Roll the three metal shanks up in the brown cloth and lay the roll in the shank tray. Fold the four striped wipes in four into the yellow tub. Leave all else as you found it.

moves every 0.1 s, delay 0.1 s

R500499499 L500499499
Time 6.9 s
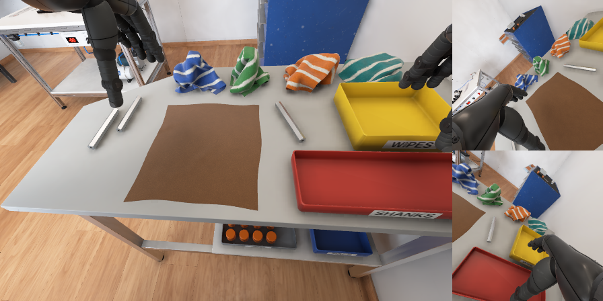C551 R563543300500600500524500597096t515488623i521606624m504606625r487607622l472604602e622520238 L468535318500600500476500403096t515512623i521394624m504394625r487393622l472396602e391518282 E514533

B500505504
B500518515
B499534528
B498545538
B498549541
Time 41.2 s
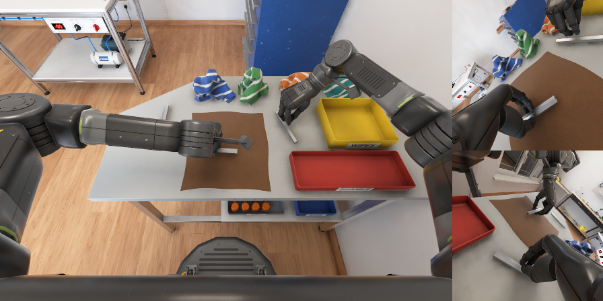C558 R555626360500600500404500472000t515542624i524550625m506550625r490542560l478540555e602572298 L495629333500600500491500400011t516467624i524441625m507441625r490457556l478458551e413568306 E500555

L516504499501495500500e521505507
L514503498500496500500
L511503499500497500500
L508502499500498500500
L505501499
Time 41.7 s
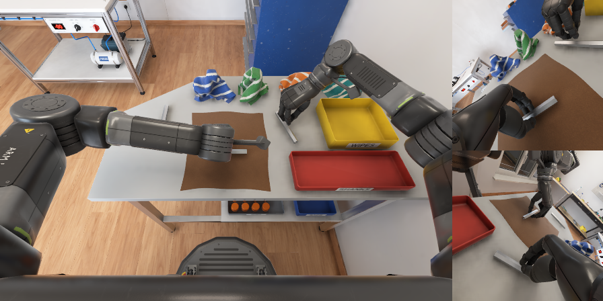C558 R555626360500600500404500472000t515542624i524550625m506550625r490542560l478540555e602572298 L502632333500600500498500400011t516467624i524441625m507441625r490457556l478458551e422571309 E500555

hold
hold
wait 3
L498499499
hold
hold
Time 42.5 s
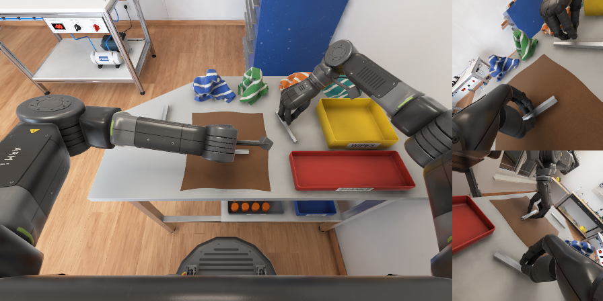C558 R555626360500600500404500472000t515542624i524550625m506550625r490542560l478540555e602572298 L503632333500600500499500400011t516467624i524441625m507441625r490457556l478458551e424572309 E500555

hold
Lt501489497i499506498m499505498
Lt499500500i500501500m500501500
Lt500501500i500499500m500499500
Lt500501500i500498500m500498500
Lt500501500i500497500m500497500
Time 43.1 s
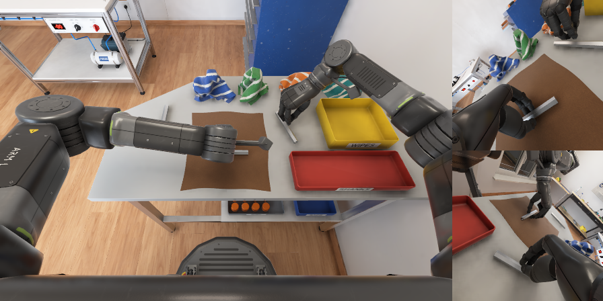C558 R555626360500600500404500472000t515542624i524550625m506550625r490542560l478540555e602572298 L503632333500600500499500400013t516469624i525441626m507440626r490457556l478458551e424572309 E500555

Lt500502500i500497500m500497500
Lt500506500i500493500m500493500r500501504l501502503
Lt500505500i499494500l500501503
Lr500502507l501502506
Ll500501504
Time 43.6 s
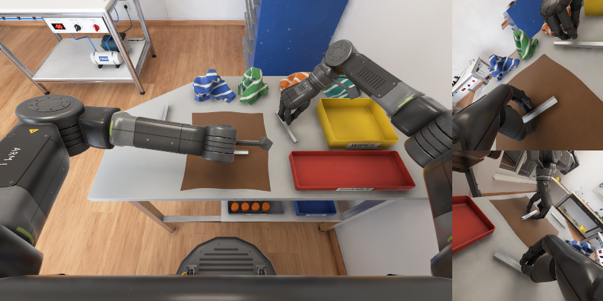C558 R555626360500600500404500472000t515542624i524550625m506550625r490542560l478540555e602572298 L503632333500600500499500400025t516473624i524433626m507433625r490458559l478459553e424572309 E500555

Lr500499503l500500503
Lr500500502l500500502
Lr500500502
Lr500501502
Ll501500501
Lr500501501
hold
Ll500501501
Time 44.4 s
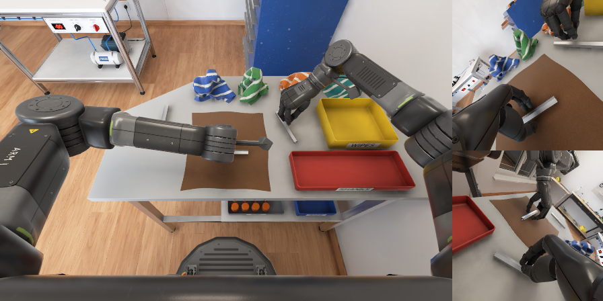C558 R555626360500600500404500472000t515542624i524550625m506550625r490542560l478540555e602572298 L503632333500600500499500400028t515475624i524432626m507432625r490460566l479461559e424572309 E500555

hold
L499498499
L499493499
L498487499
L496482499
L495481499
L494483500500501500500
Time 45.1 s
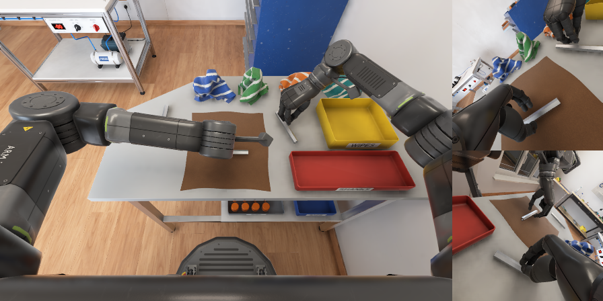C558 R555626360500600500404500472000t515542624i524550625m506550625r490542560l478540555e602572298 L502627333500600500499500400028t515475624i524432626m507432625r490460566l478461560e423570310 E500555

L492488501500502500500
L488491504500505499500e484489497
L484491506500509500500
L480492509500512500500
L478492510500514500500
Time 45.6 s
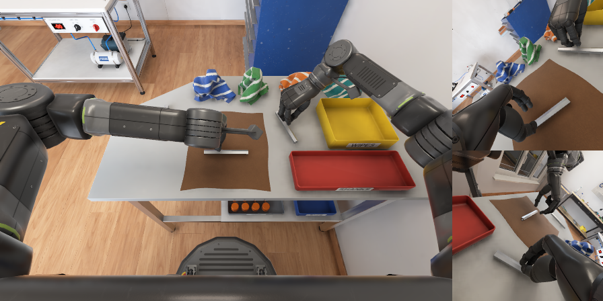C558 R555626359500600500404500472000t515542624i524550625m506550625r490542560l478540555e602572298 L496622335499600500490500401028t515475624i524432626m507432625r490460566l478461560e416565309 E500555

L476493512500516500500
L475493513500517500500
L474494514500518499500
L473494515500519499500e470485481
L473495515500520500500e474484482
